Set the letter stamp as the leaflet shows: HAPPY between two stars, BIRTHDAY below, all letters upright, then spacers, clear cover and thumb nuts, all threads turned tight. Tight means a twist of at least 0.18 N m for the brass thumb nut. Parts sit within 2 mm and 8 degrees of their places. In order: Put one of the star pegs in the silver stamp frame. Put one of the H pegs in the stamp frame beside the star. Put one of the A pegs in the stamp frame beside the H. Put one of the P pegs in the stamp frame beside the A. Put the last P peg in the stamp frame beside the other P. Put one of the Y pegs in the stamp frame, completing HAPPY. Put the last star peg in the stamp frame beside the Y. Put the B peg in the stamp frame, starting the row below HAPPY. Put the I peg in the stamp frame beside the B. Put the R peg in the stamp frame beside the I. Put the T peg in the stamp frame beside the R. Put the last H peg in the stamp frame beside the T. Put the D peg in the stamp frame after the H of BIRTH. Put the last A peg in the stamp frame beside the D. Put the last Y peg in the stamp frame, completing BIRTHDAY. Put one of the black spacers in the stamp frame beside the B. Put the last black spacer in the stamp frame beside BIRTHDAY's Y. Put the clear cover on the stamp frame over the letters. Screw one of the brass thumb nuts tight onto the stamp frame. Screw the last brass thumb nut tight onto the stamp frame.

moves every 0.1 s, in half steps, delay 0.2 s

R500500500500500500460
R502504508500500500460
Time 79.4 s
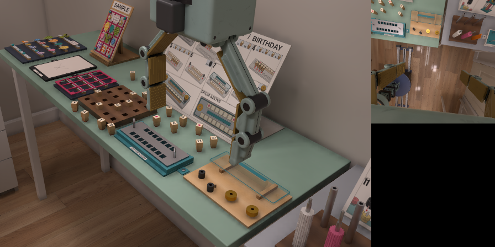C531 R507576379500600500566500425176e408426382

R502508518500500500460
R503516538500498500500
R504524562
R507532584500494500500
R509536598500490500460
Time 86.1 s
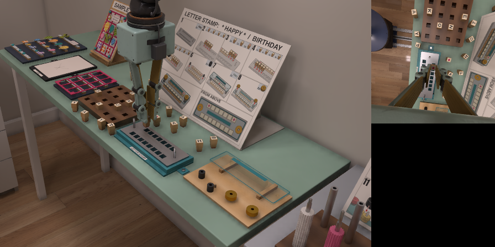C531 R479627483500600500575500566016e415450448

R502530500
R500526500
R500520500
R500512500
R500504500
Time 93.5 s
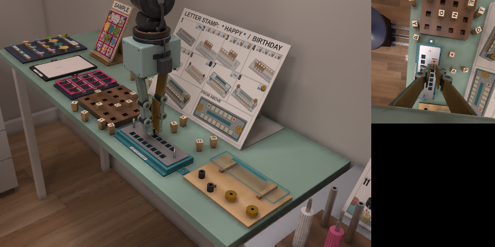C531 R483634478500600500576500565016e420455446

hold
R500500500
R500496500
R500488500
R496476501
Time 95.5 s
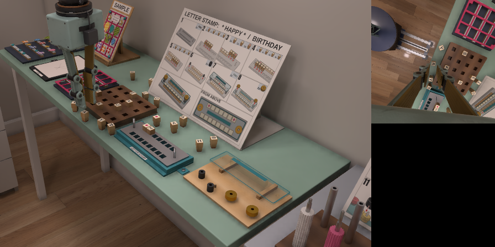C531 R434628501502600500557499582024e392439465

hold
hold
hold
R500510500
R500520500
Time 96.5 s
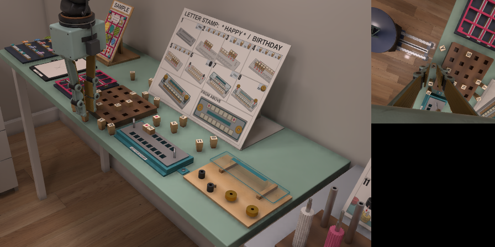C531 R434634501500600500558500582024e395443467

hold
R500500500
hold
R500500500500500500489
hold
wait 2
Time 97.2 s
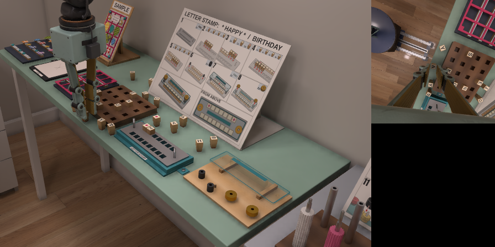C531 R434636501500600500558500581024e396445468

R500498500
R500488500
R502472500500500500495
R505446497
R516428491
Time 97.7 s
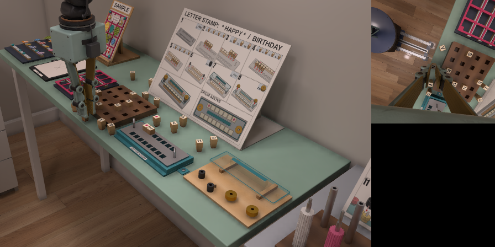C531 R434635501500600500558500581016e396444467

R544432475498506500500
R578454462498510502500
R598478450498514502500
R606494446500516500500
R605502444500516498500
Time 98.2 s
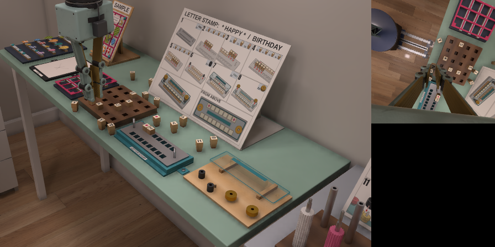C531 R443619496500600500561500579016e394435457

R605504444499516496500
R605502444499516496500
R602504447497514496500
R585520455497510496500
R561534468499506494500
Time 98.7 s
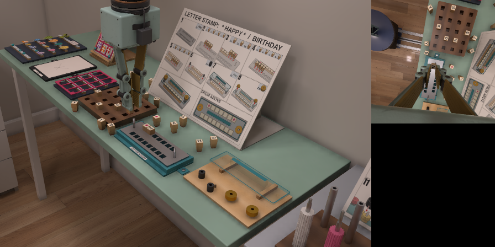C531 R472618482498600501572501569016e409442445

R533538483
R511530494
R502522500
R500514500
hold
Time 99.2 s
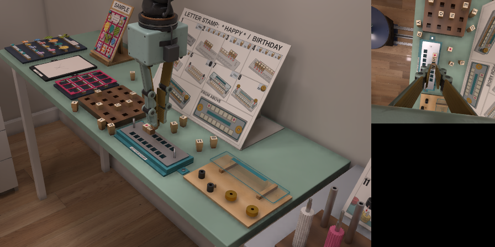C531 R486625475499600500576500566016e418450442

hold
hold
R500512500
R500524500
R502530500
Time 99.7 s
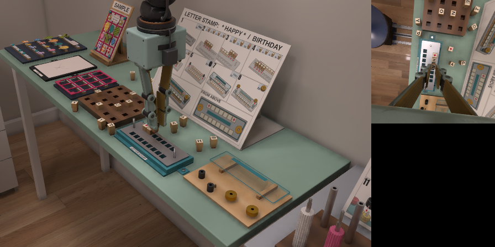C531 R486627475500600500575500566016e419451442

R500528498
R500520500
R500512500
hold
hold
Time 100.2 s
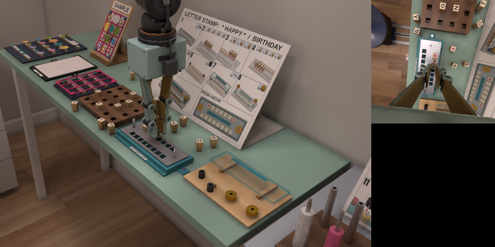C531 R486633475500600500575500566016e422455444

R500502500500500500510
R500502500500500500508
hold
hold
R500498500
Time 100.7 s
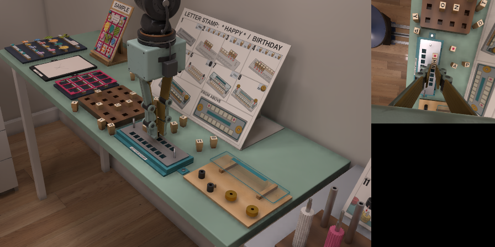C531 R486634475500600500576500566016e422455444

R500486500
R503474504500504500500
R511466516500524500500
R523466532498546502500
R528480539498562502500
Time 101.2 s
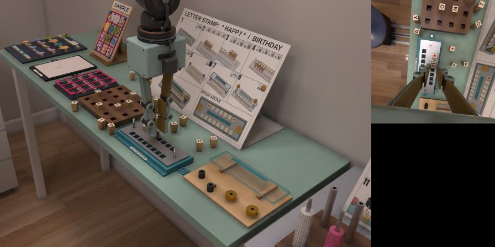C531 R487631475501600500576499565024e421454443

R531496541500572500500
R531502543500574500500
R529502543500574500500
R529502541502574498500
R531500541502574498500
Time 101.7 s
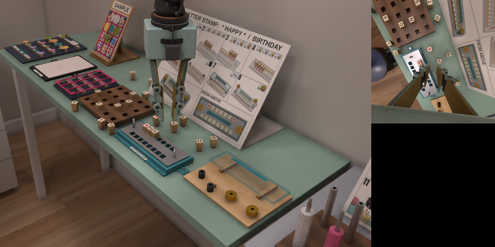C531 R494626485499600499599501511024e421457448

R531500541502572498500
R531504545502568498500
R526502540502552498500
R520510529502528498500
R513514516502510498500
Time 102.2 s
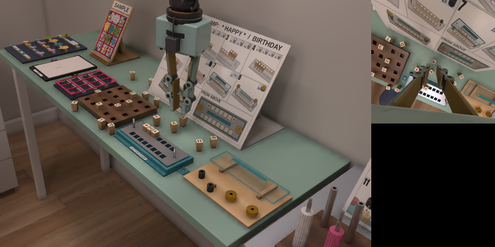C531 R502627497499600500583500444024e424466454

R505512507
R500508502
hold
hold
R500510498
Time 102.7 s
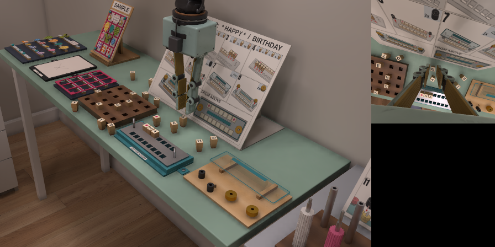C531 R505629501500600500575500433024e426470457

R500520500
R500526500
R500524500
R500518500
R500512500
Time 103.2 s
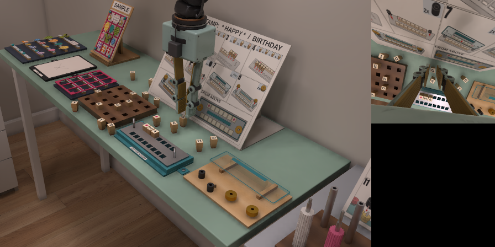C531 R505633501500600500575500434024e427472457

R500506500
hold
R500500500
hold
R500500500500500500489
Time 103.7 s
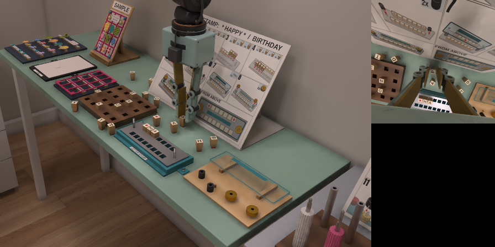C531 R505636501500600500575500434024e427474457

hold
hold
R500500500500500500495
R500498500
R500486500
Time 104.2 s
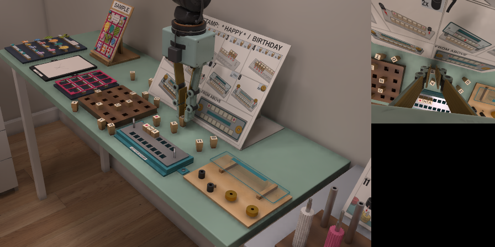C531 R505636501500600500575500434016e427474457

R500470498500502500500
R496448493500516500500
R491436484500534502500
R484448469498556502500
R479476457498574502500
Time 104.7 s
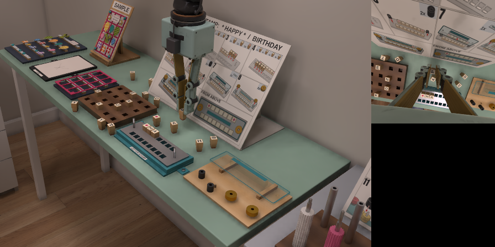C531 R504628500501600500568500427016e425469456

R474494452498582502500
R474496452500582502500
R474500452498582502500
R474500452498582502500
R474500452498582502500
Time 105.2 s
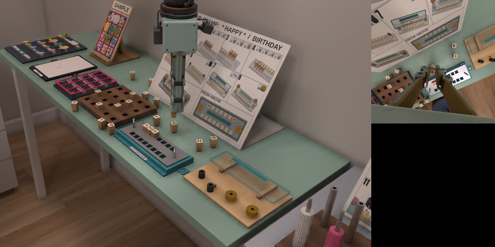C531 R498622488501600501502501400016e421458449

R474500450498580502500
R474502452498574502500
R474506452498562502500
R481514467498538502500
R491520484498516500500
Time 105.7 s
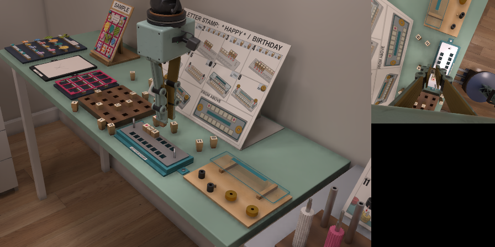C531 R491623475500600501433501426016e419451442

R499520496498504500500
R500514500
hold
hold
hold
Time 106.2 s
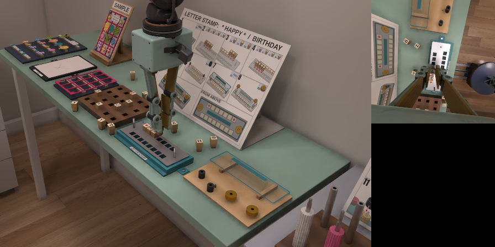C531 R489627471500600500424500434016e421452440

hold
R500512498
R500524498
R502530500
R502526500
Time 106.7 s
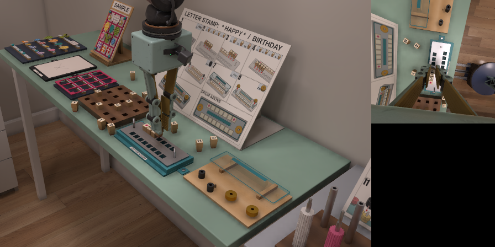C531 R489629471500600500425500434016e421452440

R500518500
R500512500
R500506500
hold
hold
